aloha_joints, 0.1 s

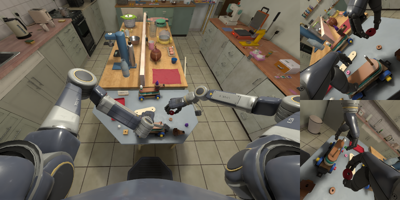R joints 53 81 -119 87 -48 41 98, 435 -148 180, 0 10 -99, 6 99 10, 31, tips 15 19 124, 24 64 125, 6 66 125, -10 42 57, -22 41 51. L joints 7 79 -128 108 27 -73 120, 373 -6 158, 0 0 -100, -99 13 0, 62, tips 15 -8 124, 23 -85 126, 6 -85 125, -10 -40 66, -21 -39 59. Torso joints 757. Base. Head 0 54. Camera 107 -2 788, 58 0 -82, 0 -100 0
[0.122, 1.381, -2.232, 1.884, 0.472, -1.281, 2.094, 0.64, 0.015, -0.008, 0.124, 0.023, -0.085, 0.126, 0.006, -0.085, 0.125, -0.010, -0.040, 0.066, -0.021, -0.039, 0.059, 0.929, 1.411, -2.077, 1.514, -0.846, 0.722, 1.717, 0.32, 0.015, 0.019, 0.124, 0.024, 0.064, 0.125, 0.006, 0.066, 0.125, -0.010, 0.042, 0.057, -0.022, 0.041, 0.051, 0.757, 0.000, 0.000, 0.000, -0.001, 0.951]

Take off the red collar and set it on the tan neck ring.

[0.070, 1.278, -2.242, 1.786, 0.457, -1.341, 2.188, 0.65, 0.015, -0.008, 0.124, 0.024, -0.086, 0.125, 0.006, -0.085, 0.125, -0.010, -0.040, 0.066, -0.021, -0.039, 0.059, 0.905, 1.285, -2.072, 1.321, -0.849, 0.783, 1.582, 0.16, 0.015, 0.029, 0.123, 0.023, 0.058, 0.124, 0.006, 0.062, 0.124, -0.010, 0.043, 0.056, -0.021, 0.041, 0.052, 0.758, 0.000, 0.000, 0.000, -0.002, 0.949]
